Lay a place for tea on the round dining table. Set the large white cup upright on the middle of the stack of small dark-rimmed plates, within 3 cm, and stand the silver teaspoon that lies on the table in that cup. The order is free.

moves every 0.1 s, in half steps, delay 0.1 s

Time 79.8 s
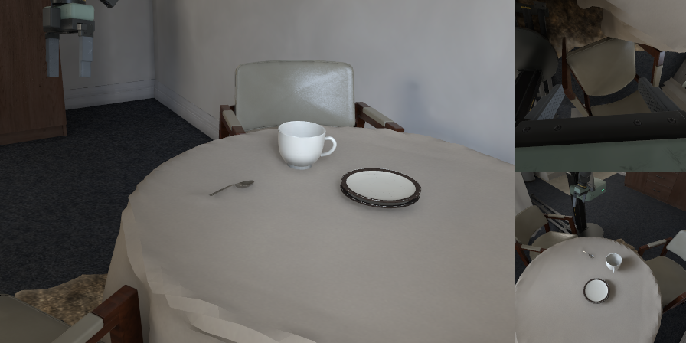C524 R412584548500595470570479432110e343473582

hold
B505500500
B517499500
B533499500
B546499500
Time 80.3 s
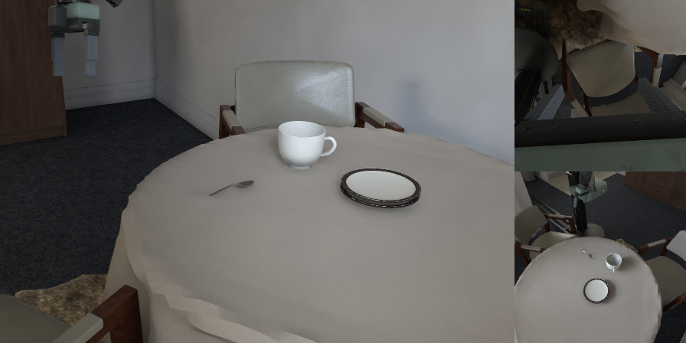C524 R416584550500595470570479432110e345473583

B552498501
B551498501
B545499500
B534499500
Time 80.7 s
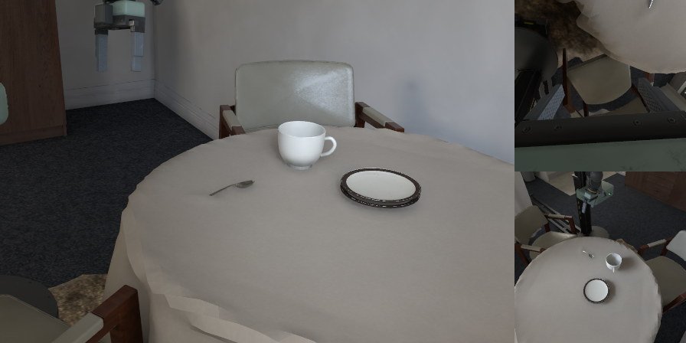C524 R438584564500595470570479432110e368473597

B518499500
hold
hold
hold
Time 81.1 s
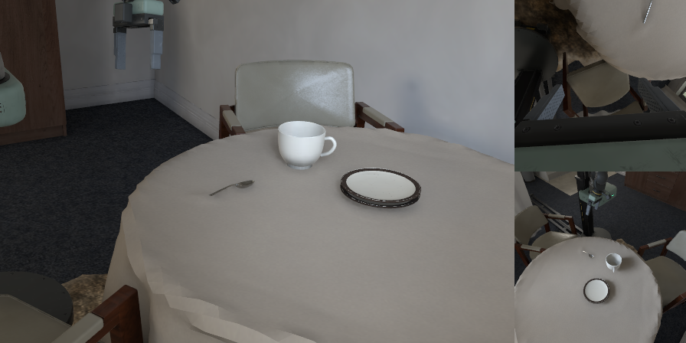C524 R442584566500595470570479432110e373473600

hold
hold
hold
R513506503503502495500
R529512507507506488500
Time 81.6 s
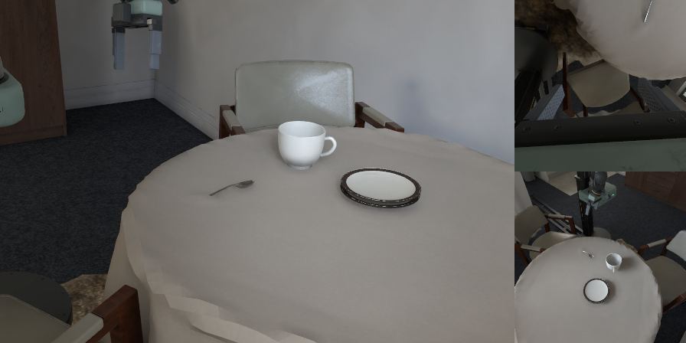C524 R441584566500595470570479432110e372473599

R551522511515510477500
R570530514520512468500
R585534516523514463500
R593536520524516460500
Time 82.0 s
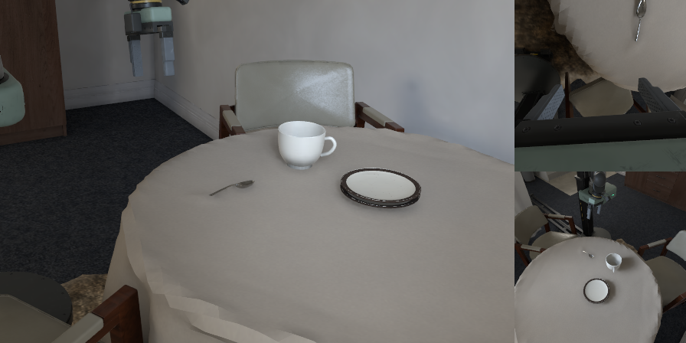C524 R452589568513597479561476425110e377474598

R595538520526516460500
R595536520526516458500
R596534517526518458500
R594534518526518458500
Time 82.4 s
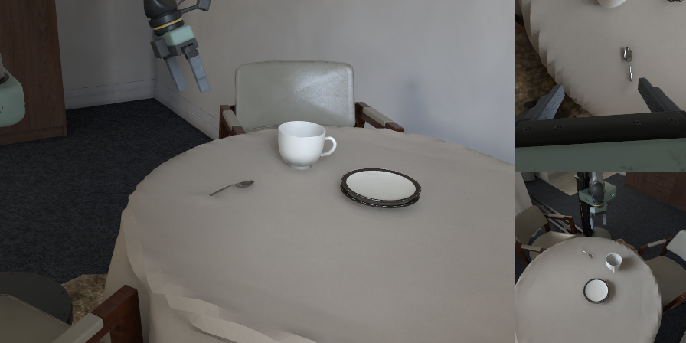C524 R473597572540591494544475413110e387480590

R594534516526516458500
R594530516526516458500
R594528516526516458500
R594528516526516458500
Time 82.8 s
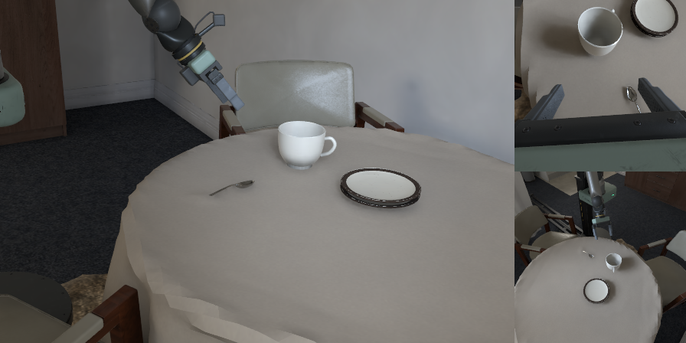C524 R493605576566575503525482405110e396492567

R587530514526516458500
R575530510523514463500
R555524506517510472500
R535516505511506480500
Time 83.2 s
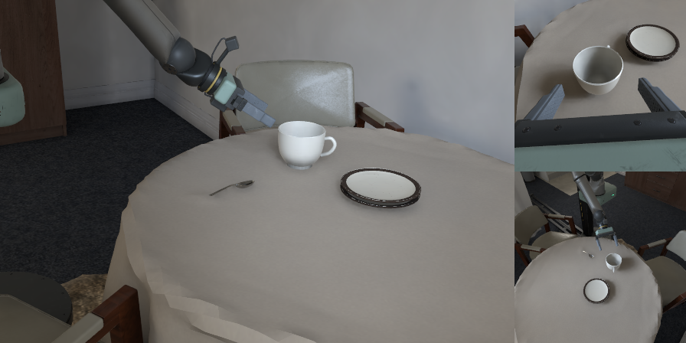C524 R512612579585552506509496401110e405517547

R516508504
hold
hold
R500500500
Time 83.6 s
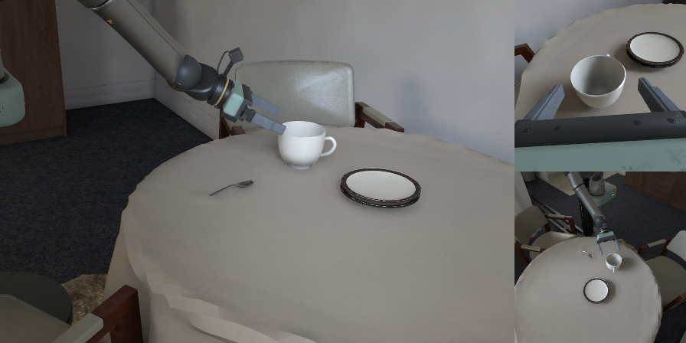C524 R517614579590544506507500400110e407526543

R502502499
R511510503
R522524506
R535538507502502499500
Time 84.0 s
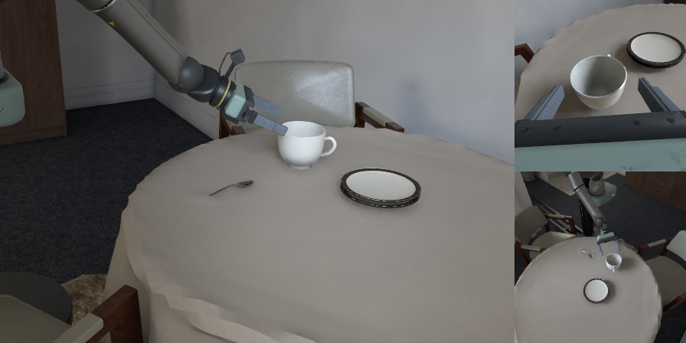C524 R518616580590544506507500400110e408527543

R547546506
R547544506
R538536504
R525520501
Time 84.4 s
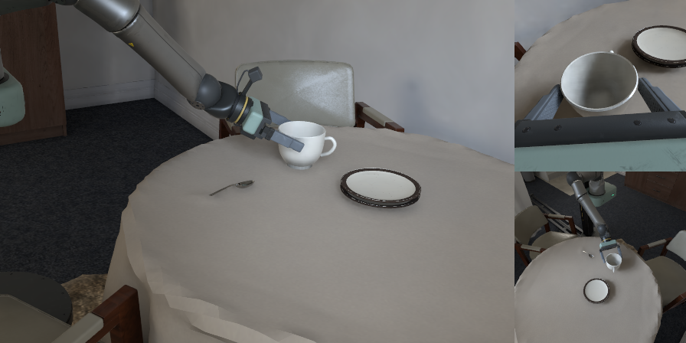C524 R528625581590544506506501400110e415537546

R515510500
hold
R500502500
R498502499500500500460
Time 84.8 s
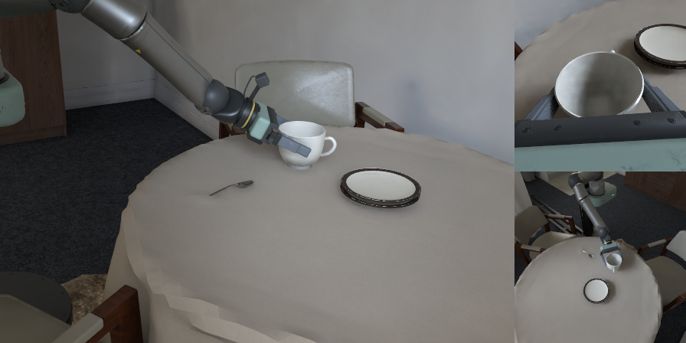C524 R531627581590544505506501400110e418541548

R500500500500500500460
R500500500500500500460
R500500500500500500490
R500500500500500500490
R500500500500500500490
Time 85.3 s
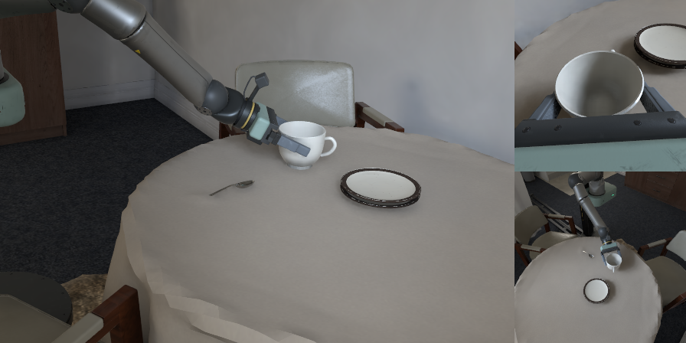C524 R531627581590544505506501400100e418541548

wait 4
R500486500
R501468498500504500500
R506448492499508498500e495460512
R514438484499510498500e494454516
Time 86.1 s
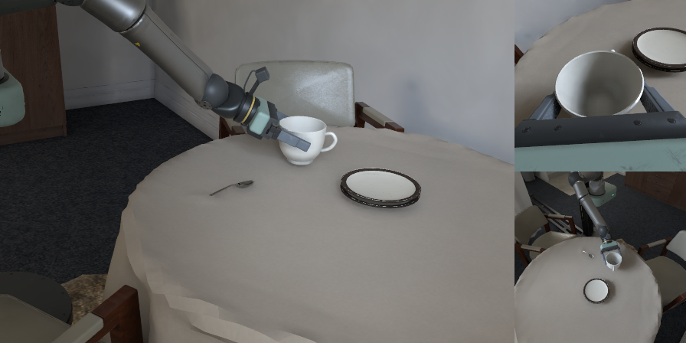C524 R531623581590544504504501400101e417538549

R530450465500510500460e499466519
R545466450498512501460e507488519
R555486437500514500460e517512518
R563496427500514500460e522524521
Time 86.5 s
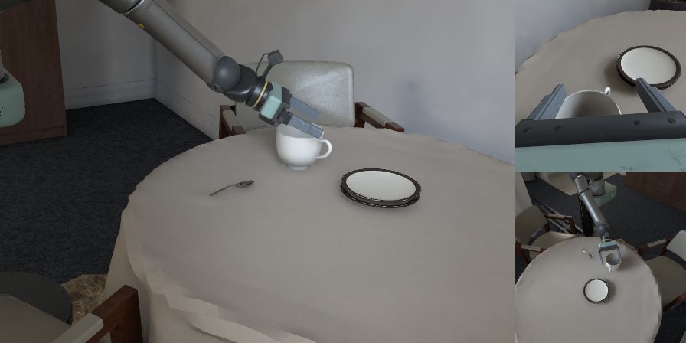C524 R539613572590544495495500400104e417532553

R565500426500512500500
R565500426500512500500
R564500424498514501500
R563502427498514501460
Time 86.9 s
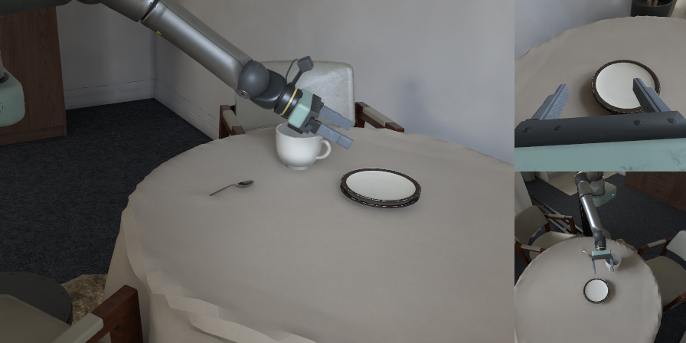C524 R553613555589544487485500401080e423539558

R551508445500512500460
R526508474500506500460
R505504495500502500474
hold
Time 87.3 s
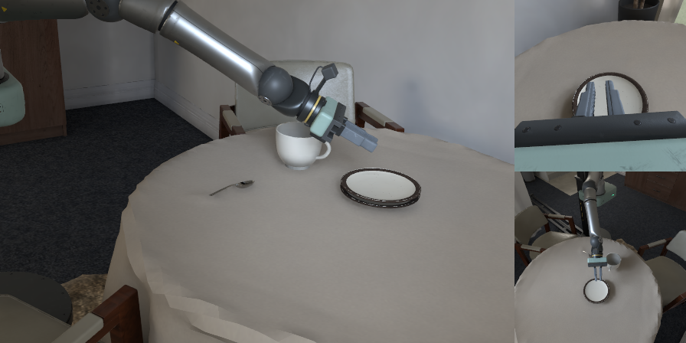C524 R562614546588544481479500402001e430549568

hold
hold
R488500508
R474498518500500500510
R455494533500500500509
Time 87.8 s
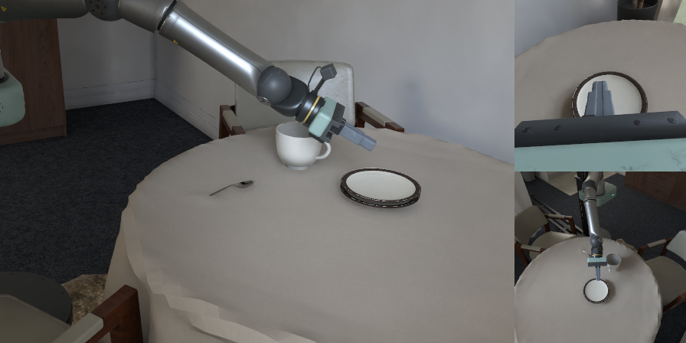C524 R561614547588544481479500402000e429547567

R438496546500500500520
R426494555500498500500
R421494559500498500526
R419494561e469444486
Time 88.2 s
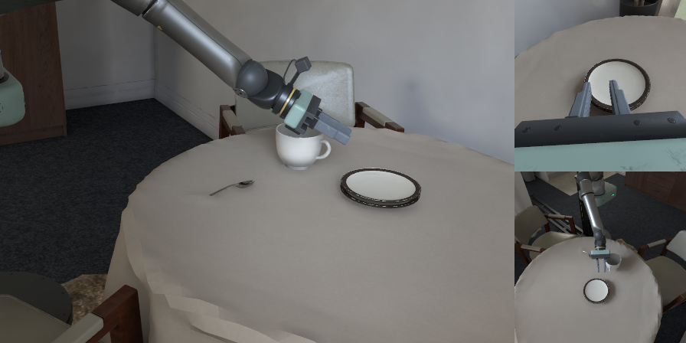C524 R548613556588544481479500402026e423534561

R419494560500500500519e472450489
R419494560e474452497
R419496561501498502519
R421498559
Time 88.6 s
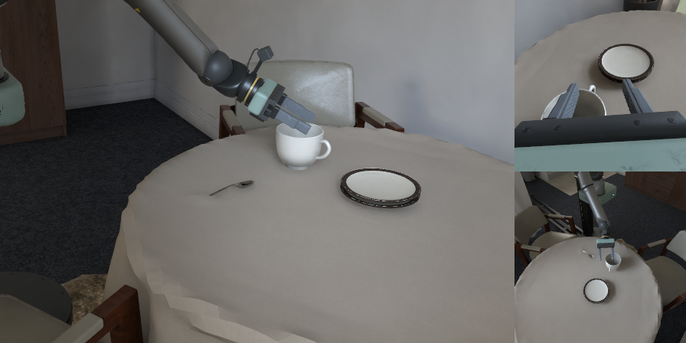C524 R530611569588543482479500402065e417522559

R427498553500500500520
R450508543e496488507
R475516530500500500506e505506503
R497520513
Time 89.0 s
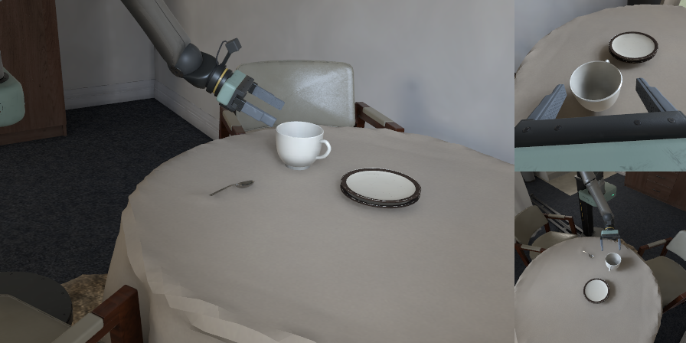C524 R514611581588544482480500402104e414516561

R511518503
R510512499
hold
hold
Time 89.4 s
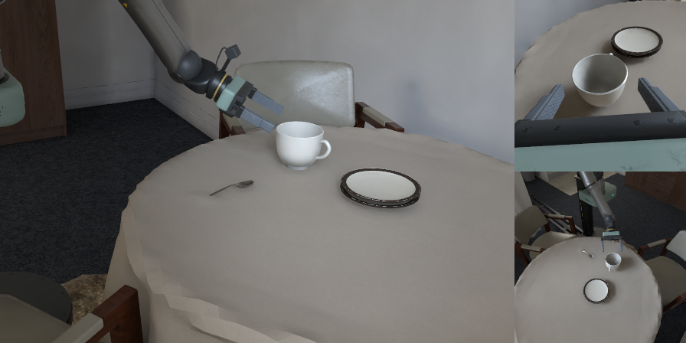C524 R515615583588544482480500402110e416519561

hold
R512510497
R526522495
R540536493
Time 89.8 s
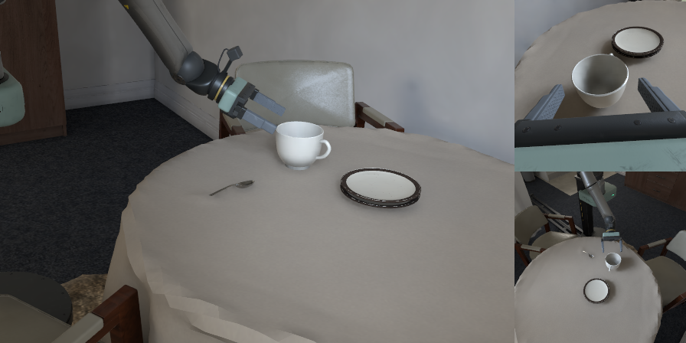C524 R517616582588544482480500402110e417520561

R549542491
R547542491
R539534491e519544501
R525522493e512532499
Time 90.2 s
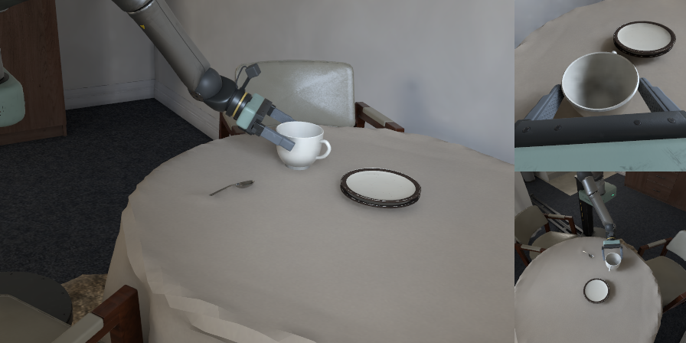C524 R527625581588544482480500402110e422530563

R512512497
hold
R500500500
R500500500499500502460
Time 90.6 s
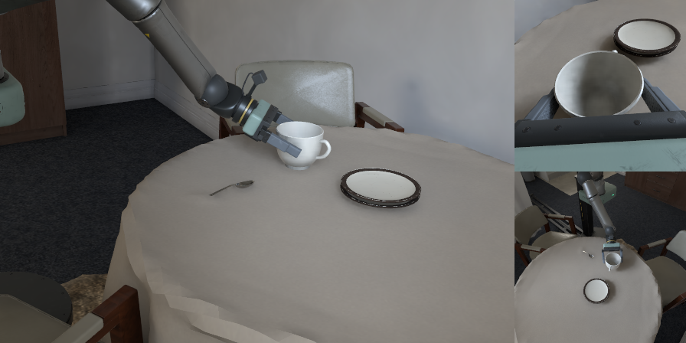C524 R529627580588544482480500402110e424534562

R500500500499500502460
R500500500500500500460
R500500500502500499490
R500500500500500500490
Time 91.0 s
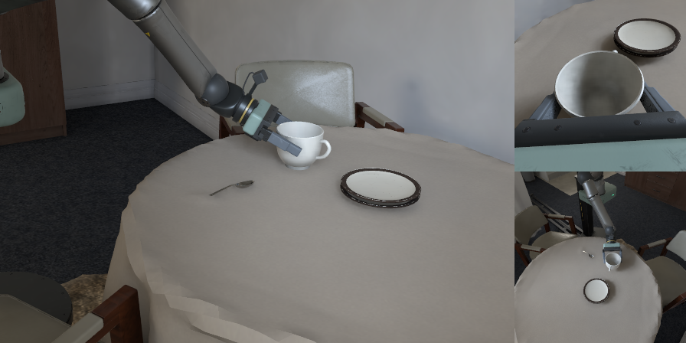C524 R530627580588544482480500402100e424534563

R500500500500500500490
hold
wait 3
R500484500
R502468499
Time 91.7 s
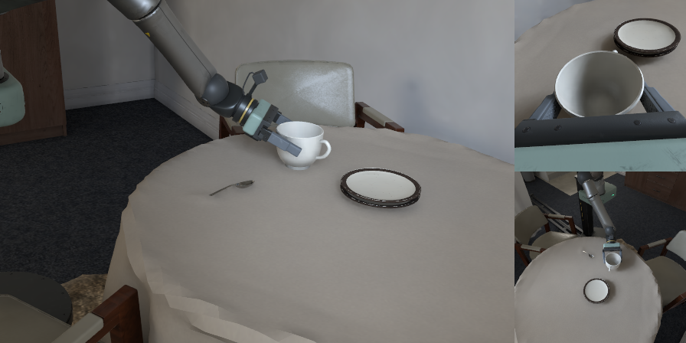C524 R530627580588544482480500402100e424534563

R507448494499502498500
R515438486e486462502
R530448467500502500500e489478497
R546468448500502500500
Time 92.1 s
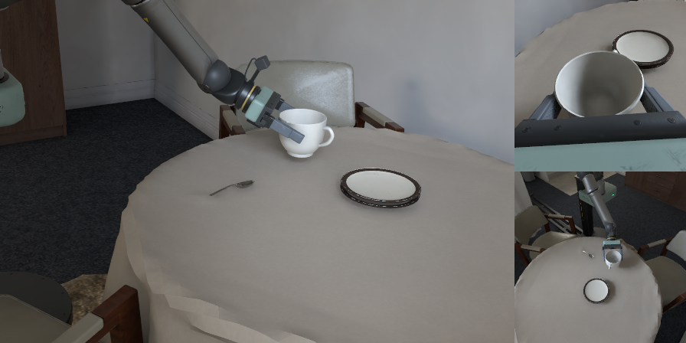C524 R531617579588544482480500402100e422527564

R557484437499502498500
R564492431499502498500
R565498428499504498500
R565496428e519550503
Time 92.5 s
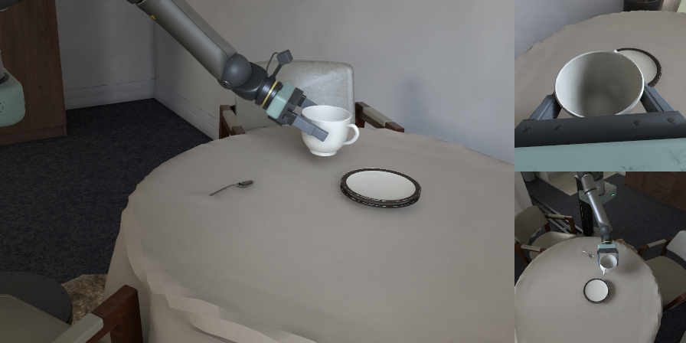C524 R543613565588544480478500402100e423530563

R567498428500502500500e524558512
R565502428500504500500e528566526
R560510438
R552520448
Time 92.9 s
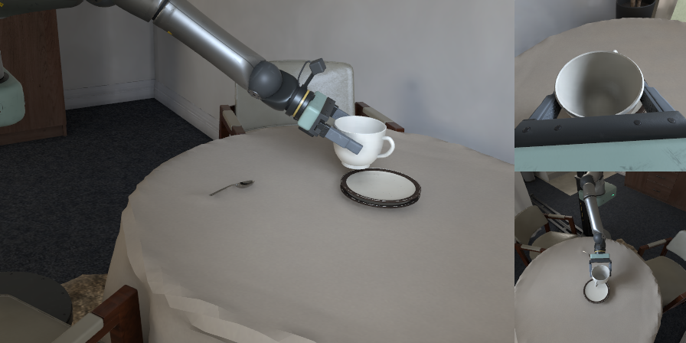C524 R558613549587544478476500403100e428543567

R539522469499502498500
R524518489
R512508499
hold
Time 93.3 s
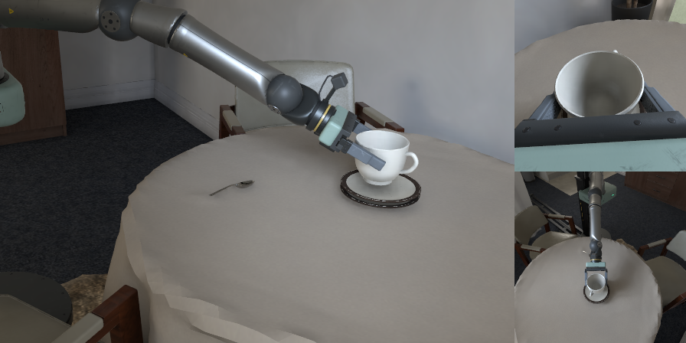C524 R567618542587544477475500403100e434561576

R501498502
hold
hold
R502502499
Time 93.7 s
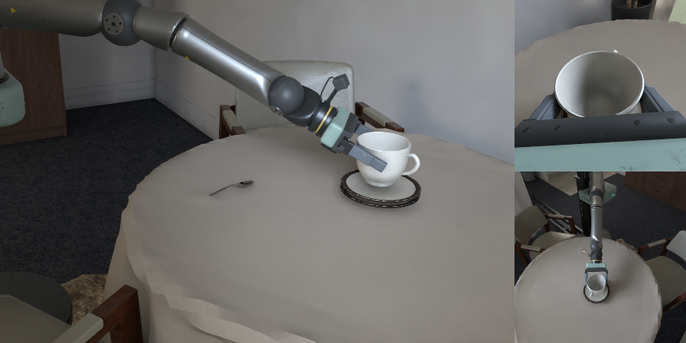C524 R568618542587543477475500403100e434563578

R502508499
R500514500
R499514498500500500500
R499512498
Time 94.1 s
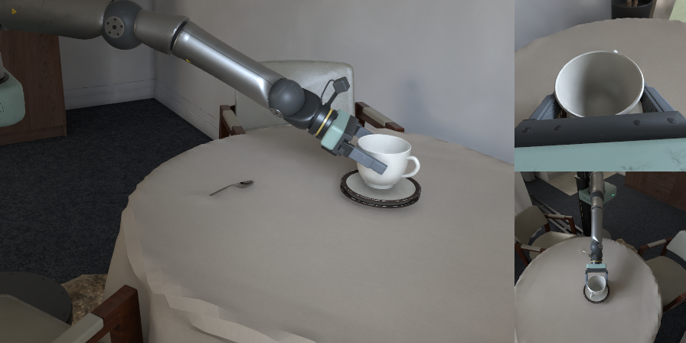C524 R568620542587543477475500403100e434565578

R500508500
hold
hold
hold
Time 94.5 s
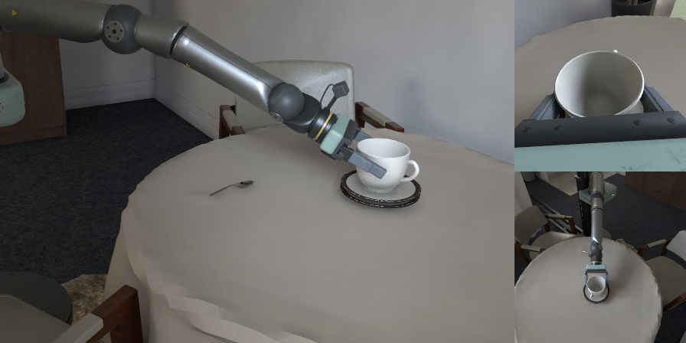C524 R568621542587544477475500403100e434567578

hold
R502502499501500502510
hold
R501502504
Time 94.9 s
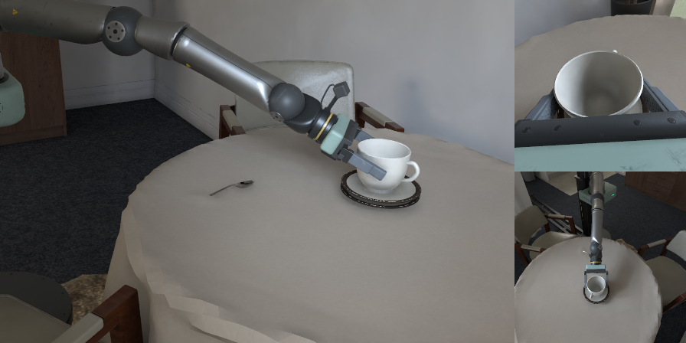C524 R568622542587545477475500403110e434568579

hold
R495500495
R487498497499498502500
R481492505499496504500
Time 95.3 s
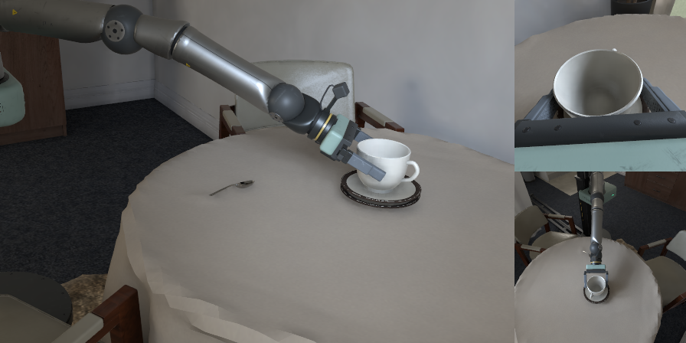C524 R567622541587545477475500403110e434567578

R473486514500492506500
R451480518499484511500
R427472522498478515500
R408476519497474519500
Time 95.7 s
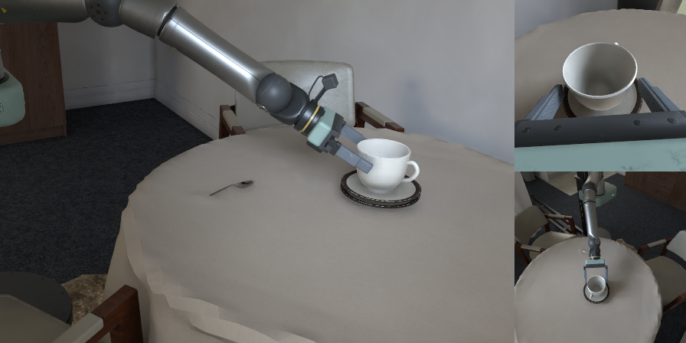C524 R558618544585550484483497401110e430551567

R395492510498472521485
R388508500498470523500
R386516492497470526485
R385520490497470526500
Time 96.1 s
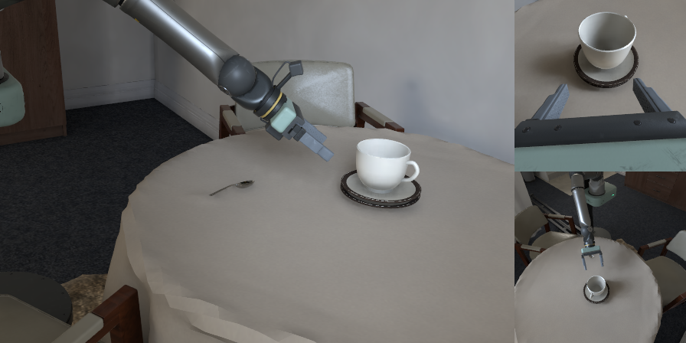C524 R535617546578562500505493400082e416531552

R385522488499472525485e450452470
R384522486499472525500e455454479
R385520488497470526485
R384522486497470526500
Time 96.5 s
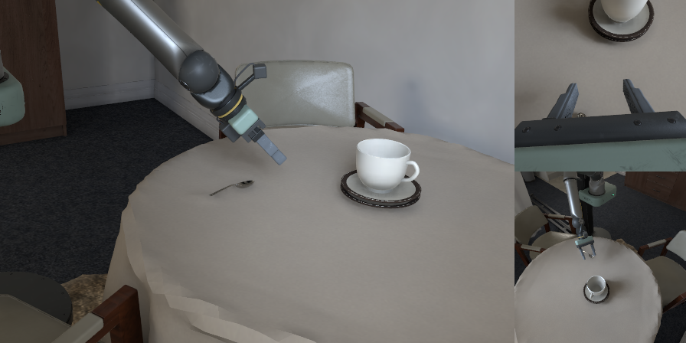C524 R510620544564575514529493404053e405519544

R391526488496472524486
R414540490498474523500
R441552495498476521497
R470552498498482517500
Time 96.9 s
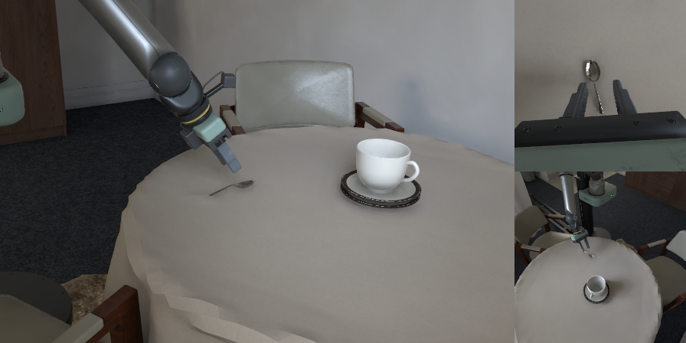C524 R490627542547585523549497413034e398514542

R490542501499490511500
R498524499500496506500
hold
hold
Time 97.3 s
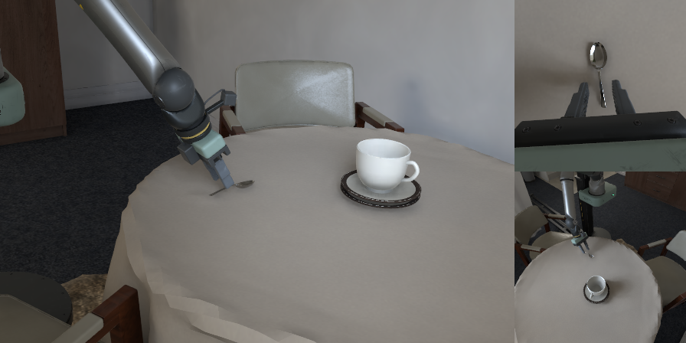C524 R487634542539588526556500417034e402518542

hold
R502510499500498500500
R502518499
R502520499500498500500
R500516500499498498492
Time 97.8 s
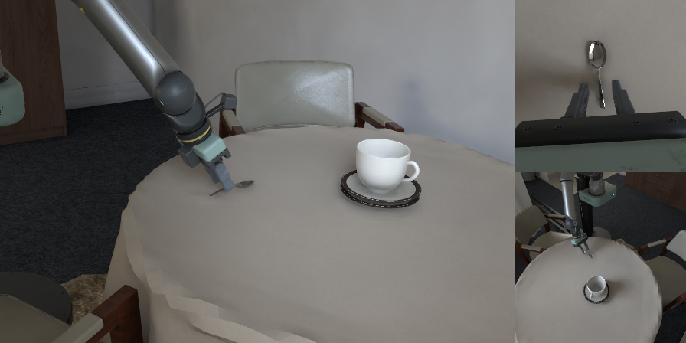C524 R488636542538589526556500417034e403520542

R500512500
R499504498500500500500
R500500500
hold
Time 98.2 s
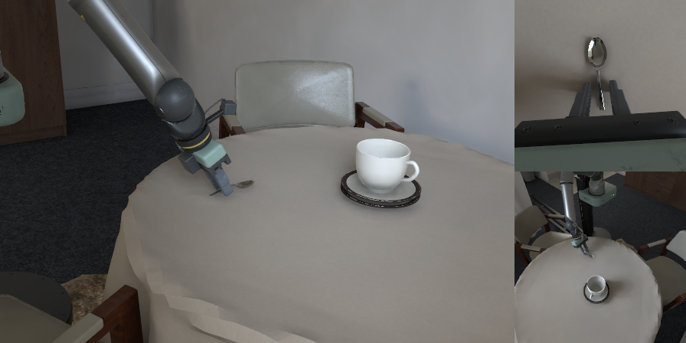C524 R488639542539588526557500418026e403522541

R500500500500500500474
hold
hold
hold
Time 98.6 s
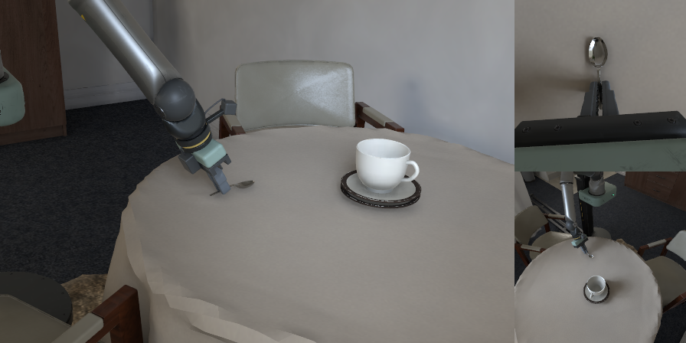C524 R488639542539588527557500418005e403522541

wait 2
R500486500496498499500
R499466498491494498500
R508446498483488498500
R517434495476482496500
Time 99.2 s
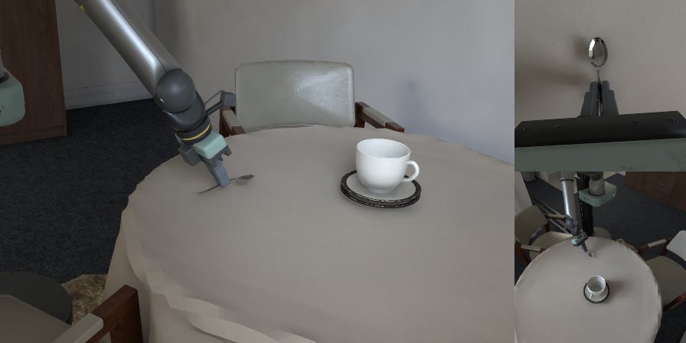C524 R488634542539589523560495420005e402519542

R536436496469476494500
R552444494463474494500
R567452496459472495500
R571456495459472493500
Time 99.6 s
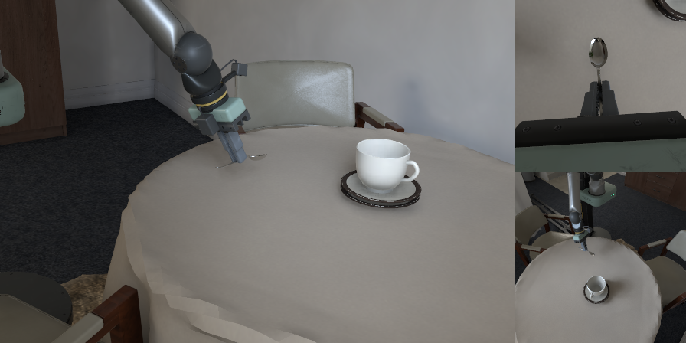C524 R497620541540591508573474436005e405510554

R575458494458470491500
R576458496459470493500
R576460496459472493500
R576460496458472491500
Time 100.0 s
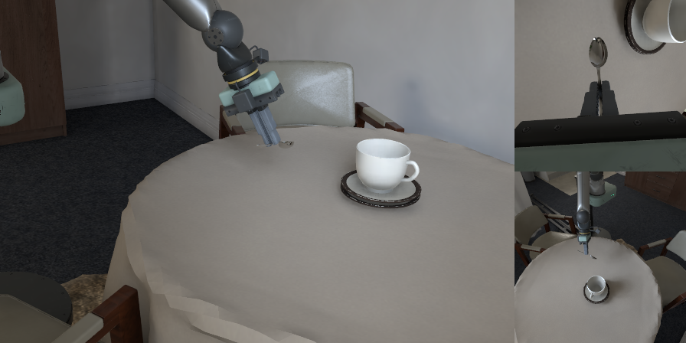C524 R514611540545589489582454466005e413510567

R576460496458470491500
R578462497459470493500
R578466497459472493500
R578468497458472491500
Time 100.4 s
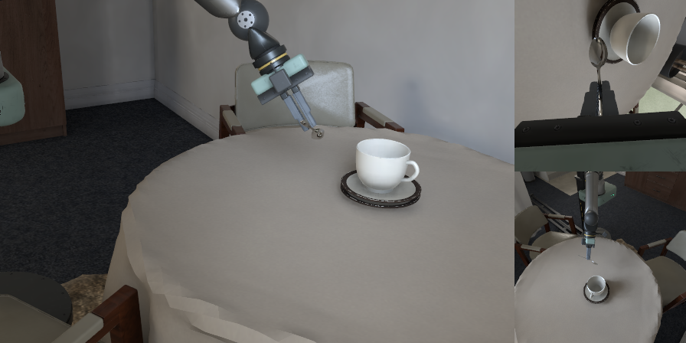C524 R531602539555579473583444502005e420514577

R580468497458470491500
R582468498459470493500
R581470501459472493500
R579472501460472490500
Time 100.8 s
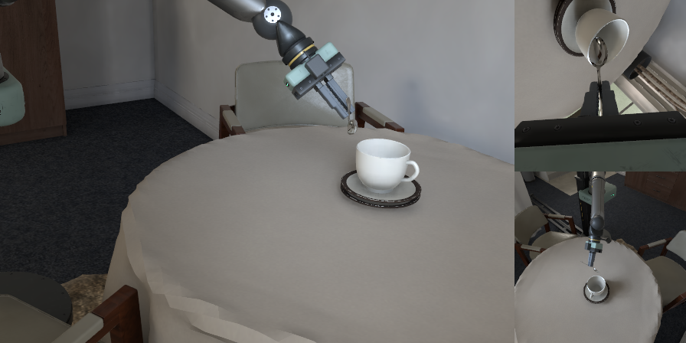C524 R549594539566566464575446538005e427524583

R568482500462472492500
R556496499467476494500
R537508498476484494500
R518514497486490495500
